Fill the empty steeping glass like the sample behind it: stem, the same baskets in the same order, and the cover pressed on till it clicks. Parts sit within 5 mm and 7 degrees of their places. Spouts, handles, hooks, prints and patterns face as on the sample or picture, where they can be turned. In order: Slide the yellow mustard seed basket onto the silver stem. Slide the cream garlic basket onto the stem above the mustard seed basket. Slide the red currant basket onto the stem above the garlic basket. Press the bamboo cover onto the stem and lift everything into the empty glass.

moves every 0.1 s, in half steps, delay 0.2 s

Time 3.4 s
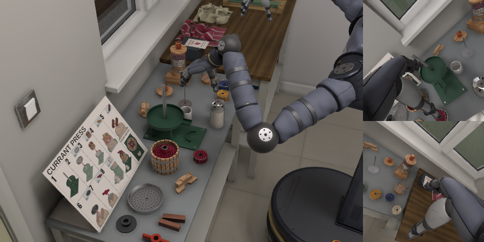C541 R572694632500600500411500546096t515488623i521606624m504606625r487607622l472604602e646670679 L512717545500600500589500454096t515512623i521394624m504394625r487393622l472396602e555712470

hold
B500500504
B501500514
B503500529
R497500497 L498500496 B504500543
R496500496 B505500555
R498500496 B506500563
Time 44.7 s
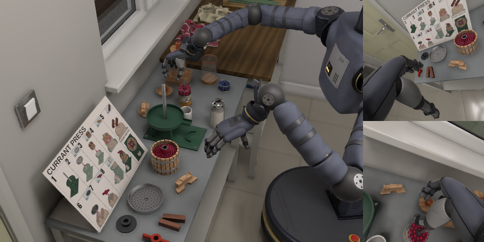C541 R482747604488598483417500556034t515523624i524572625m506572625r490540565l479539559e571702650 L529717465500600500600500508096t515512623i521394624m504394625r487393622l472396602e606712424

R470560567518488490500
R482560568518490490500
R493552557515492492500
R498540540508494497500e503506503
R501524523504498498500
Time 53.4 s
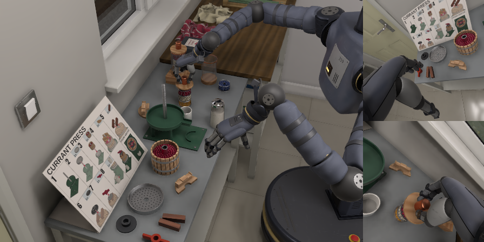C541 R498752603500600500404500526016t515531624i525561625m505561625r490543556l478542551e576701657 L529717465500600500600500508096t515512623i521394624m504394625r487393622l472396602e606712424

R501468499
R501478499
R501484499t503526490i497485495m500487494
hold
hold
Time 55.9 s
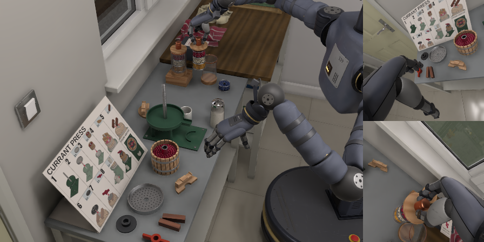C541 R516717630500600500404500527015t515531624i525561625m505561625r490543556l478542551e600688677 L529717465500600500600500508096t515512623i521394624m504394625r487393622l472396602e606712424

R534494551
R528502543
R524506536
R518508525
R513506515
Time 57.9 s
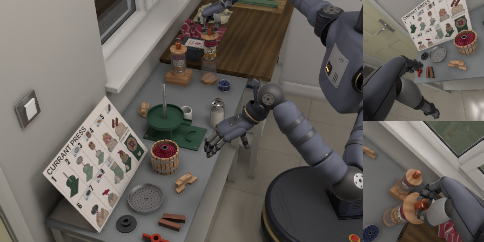C541 R526718648500600500404500526015t516531624i525561625m506561625r490543556l478542551e617688683 L529717465500600500600500508096t515512623i521394624m504394625r487393622l472396602e606712424

R500508500
R503508500
R503508500
hold
R501498499
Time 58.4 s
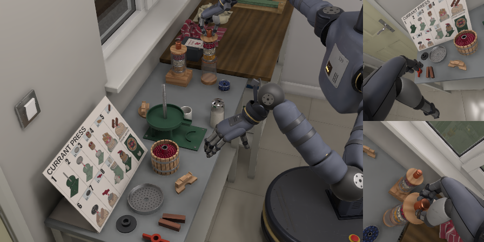C541 R526721648500600500404500527015t516531624i525561625m506561625r490543556l478542551e618688683 L529717465500600500600500508096t515512623i521394624m504394625r487393622l472396602e606712424

hold
hold
hold
hold
R501520499
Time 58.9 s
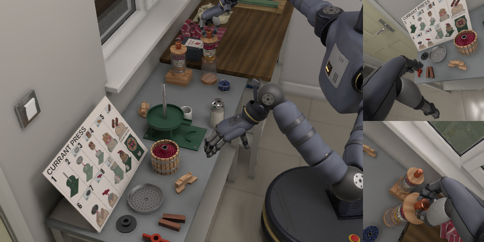C541 R526722648500600500404500527015t516531624i525561625m506561625r490543556l478542551e618688683 L529717465500600500600500508096t515512623i521394624m504394625r487393622l472396602e606712424

R504548498
R506566500
R504568498
R504564498
R504554498
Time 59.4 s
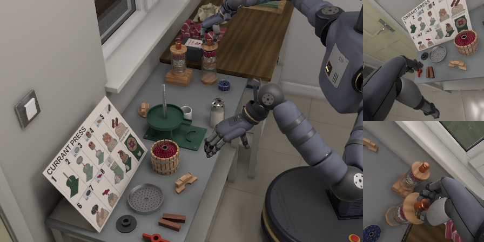C541 R526736648500600500404500527015t516531624i525561625m506561625r490543556l478542551e619690684 L529717465500600500600500508096t515512623i521394624m504394625r487393622l472396602e606712424

R504538498
R503522497
R501510499t502526490
R501504499
hold
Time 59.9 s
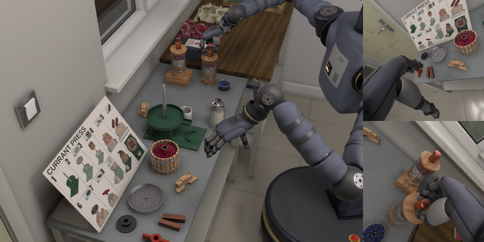C541 R527746648500600500404500526016t516530624i525561625m506561625r490543556l478542551e620691684 L529717465500600500600500508096t515512623i521394624m504394625r487393622l472396602e606712424

hold
hold
R500498500t501520494i497489496m500490495
Rt500507499i499496499m500496499
Rt500499500i500501500m500501500
Rt500499499i500502500m500502500
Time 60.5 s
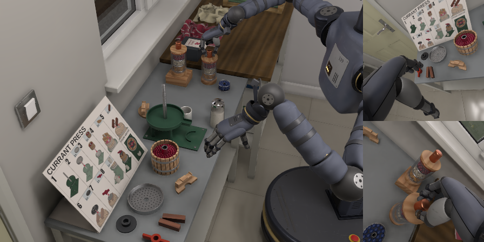C541 R527747648500600500404500527017t515529624i525561625m506561625r490543556l478542551e620691684 L529717465500600500600500508096t515512623i521394624m504394625r487393622l472396602e606712424

Rt500498499i500504500m500504500
Rt500497500i500504500m500504500
Rt500496500i500506500m500506500r500498504l501499504
Rt500497500i499504500r500499503l500499503
Rt500499500m501503500r500498507l501498506
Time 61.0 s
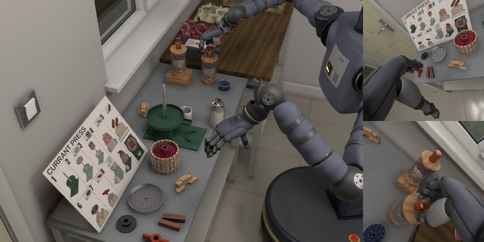C541 R527746647500600500404500527026t515525624i525567625m506566625r490543556l478541551e620691684 L529717465500600500600500508096t515512623i521394624m504394625r487393622l472396602e606712424

Rr500499504l500499503
R500498500t500496501i500505500m501505501r500500504
R500486500t500492500i500508500m500508500r500500502l500500502
R501468499t500496500i500504500m500504500r500500502
R503456500t500490500i500509500m500509500r500500502
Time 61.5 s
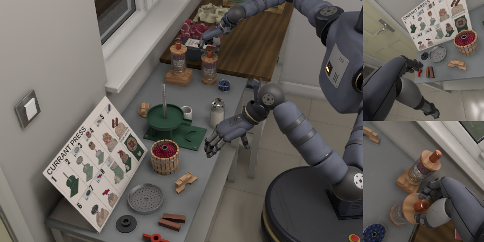C541 R527746647500600500404500527034t515522624i524572625m507571625r490541563l478539556e620691684 L529717465500600500600500508096t515512623i521394624m504394625r487393622l472396602e606712424

R507450501t500490500i500510500m500510500r500500502l501500502
R526454505r500499501
R547460508r500499501
R568468509
R580476509
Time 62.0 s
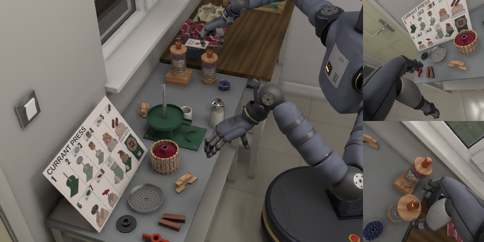C541 R532733648500600500404500527061t515509624i524585626m507585625r490541566l479539559e625688685 L529717465500600500600500508096t515512623i521394624m504394625r487393622l472396602e606712424

R565482509e567490505
R543490507e544498503
R519496504e521502501
hold
R500500500
